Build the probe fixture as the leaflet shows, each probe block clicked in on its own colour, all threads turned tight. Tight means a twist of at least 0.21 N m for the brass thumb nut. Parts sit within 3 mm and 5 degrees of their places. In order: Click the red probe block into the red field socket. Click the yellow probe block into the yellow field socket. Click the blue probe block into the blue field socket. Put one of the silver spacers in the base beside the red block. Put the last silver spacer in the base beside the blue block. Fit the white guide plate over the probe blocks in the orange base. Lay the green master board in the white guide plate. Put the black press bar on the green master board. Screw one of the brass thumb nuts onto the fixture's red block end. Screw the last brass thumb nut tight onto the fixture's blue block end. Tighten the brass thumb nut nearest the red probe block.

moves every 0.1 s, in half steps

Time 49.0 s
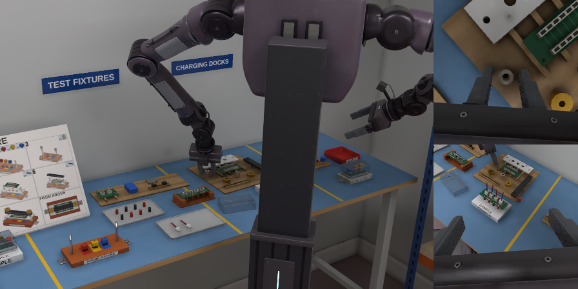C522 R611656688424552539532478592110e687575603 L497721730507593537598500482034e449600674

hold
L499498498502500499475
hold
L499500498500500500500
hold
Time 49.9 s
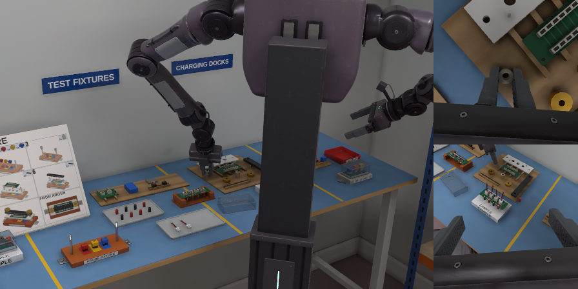C522 R611656688424552539532478592110e687575603 L497720730507592537598500482016e448600673

L498442499500496500500
L495418495500488500500
L484414482500474500500
L467430455500460500500
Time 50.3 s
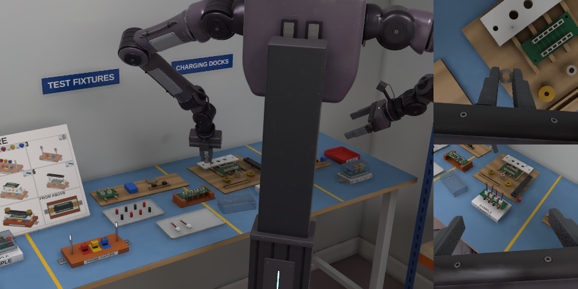C522 R610656688424552539532478592110e687575603 L495704728503592538600500492016e442590671

L452452432500454500500
L439472417500454500500
L435486408500458500500
L434496406500464500500
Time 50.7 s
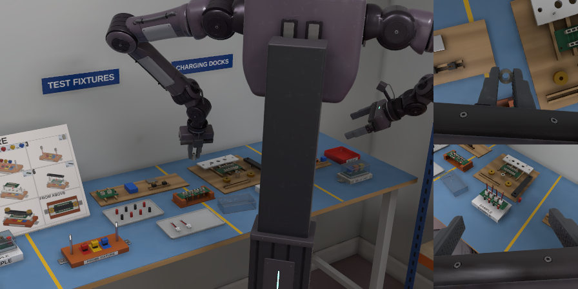C522 R610656688424552539532478592110e687575603 L483697711490592537597500526016e435579664

L435500408500464500500
L437500408500462500500
L436502406500460500500
L434502404500458500500
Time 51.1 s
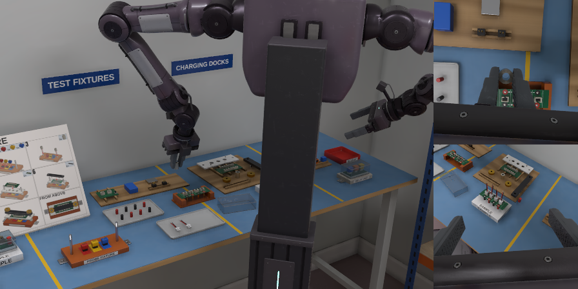C522 R610656688424552539532478592110e687576603 L469697691480592532585500553016e432570660

L436500406500458500500
L436500406500460500500
L436500406500460500500
L436502406501460502500
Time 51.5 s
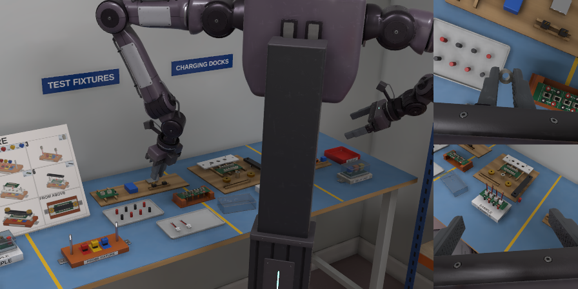C522 R610656688424552539532478592110e687576603 L454697670471593525564499577016e432565658

L436502406499460502500
L437500403498458501500
L437500403500458500500
L438500405500460500500
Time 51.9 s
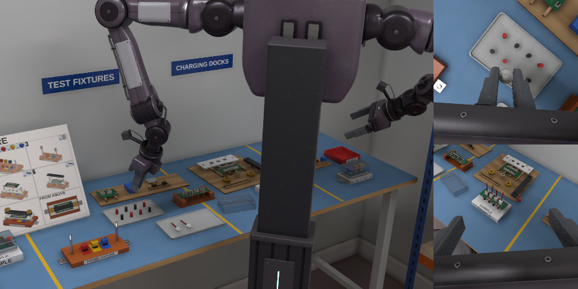C522 R610656688424552539532478592110e687576603 L440697649464592514536500593016e431563657

L438500405500460500500
L438500405500460500500
L439500403500458500500
L439500403500458500500
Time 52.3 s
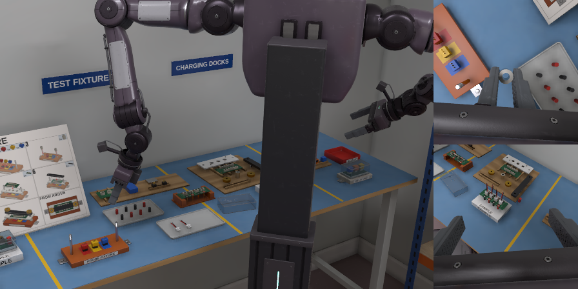C522 R610656688424552539532478592110e687576603 L426698628462592502505500600016e431564656

L440500405500460500500
L440500405498460501500
L440500405498464501500
L442500404500472500500
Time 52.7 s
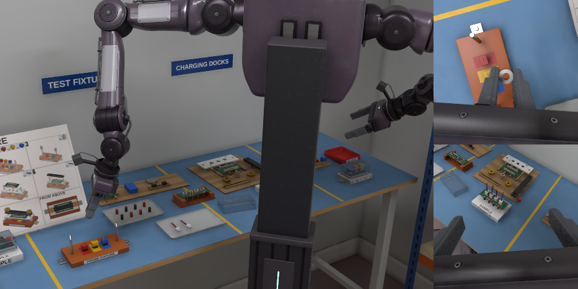C522 R610656688424552539532478592110e687576603 L413698607463592490476500597016e431569654

L450506418500482500500
L463514442
L480514466e506536490
L494506487
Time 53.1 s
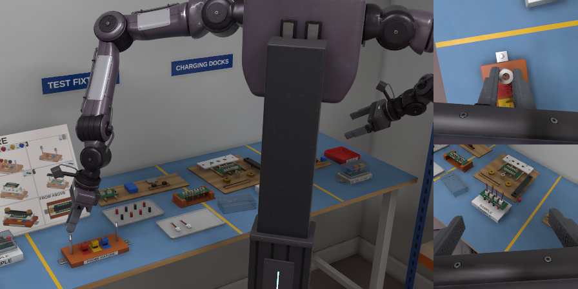C522 R610656688424552539532478592110e687576603 L404700594464593488468500595016e432577651

hold
hold
hold
L502502499
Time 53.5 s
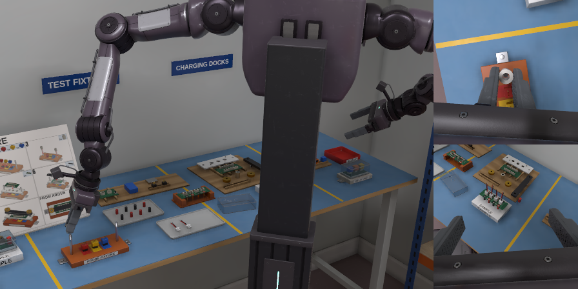C522 R610656688424552539532478592110e687576603 L404701594464592487468500595016e432578651

L502508499502498499500
L502510499
L500510500500500500500
L502510499
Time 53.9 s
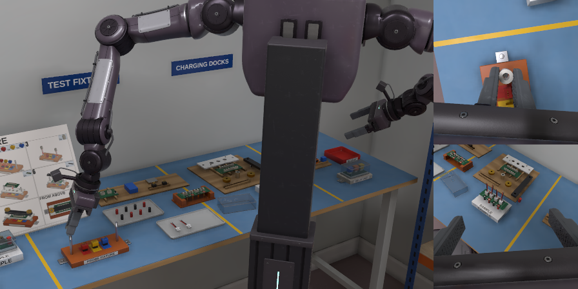C522 R610656688424552539532478592110e687576603 L404703594464593488468500595016e432579651

L502510499
L502510499
L502510499
L500512500
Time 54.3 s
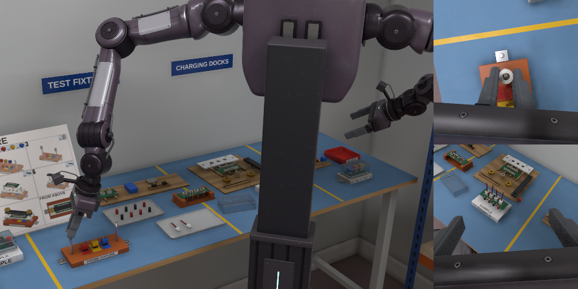C522 R610656688424552539532478592110e687576603 L404705594464593488468500595016e433581650

L499512498
L501510498
L502508499
hold
